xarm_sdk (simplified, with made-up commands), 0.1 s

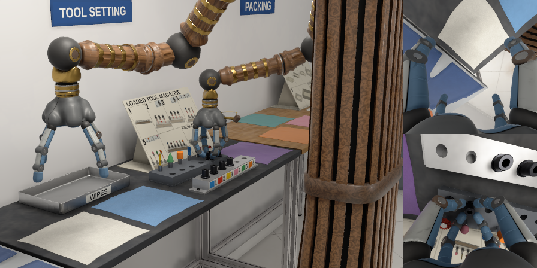R 517 -214 63, 0 0 -100, 56 83 0, 32, tips 0 -26 179, 25 0 178, 0 26 179, -26 0 179. L 438 569 231, 0 0 -100, 0 -100 0, 195, tips 0 110 179, 110 0 179, 0 -110 179, -110 0 179. Base. Camera -584 1523 648, 53 -81 -24, -84 -55 0
right.set_servo_cartesian([517.2, -214.2, 63.0, -180.0, 0.1, 145.7])
right.set_gripper_position(141)
right.move_thumb(0.0, -26.2, 179.0)
right.move_index(25.4, 0.2, 178.3)
right.move_middle(-0.4, 25.9, 178.7)
right.move_ring(-25.8, 0.1, 178.8)
left.set_servo_cartesian([438.3, 568.7, 231.2, 180.0, 0.1, 0.0])
left.set_gripper_position(850)
left.move_thumb(0.0, 109.8, 178.8)
left.move_index(109.8, 0.0, 178.8)
left.move_middle(-0.1, -109.8, 178.8)
left.move_ring(-109.8, 0.0, 178.8)
base.move(0.0, 0.0, 0.0)

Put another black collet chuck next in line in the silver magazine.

right.set_servo_cartesian([517.2, -214.4, 63.2, -180.0, 0.2, 145.7])
right.set_gripper_position(136)
right.move_thumb(0.0, -24.2, 179.0)
right.move_index(24.6, 0.2, 178.9)
right.move_middle(-0.3, 24.5, 178.8)
right.move_ring(-24.3, 0.1, 178.8)
left.set_servo_cartesian([438.2, 568.6, 231.3, 179.9, 0.1, 0.0])
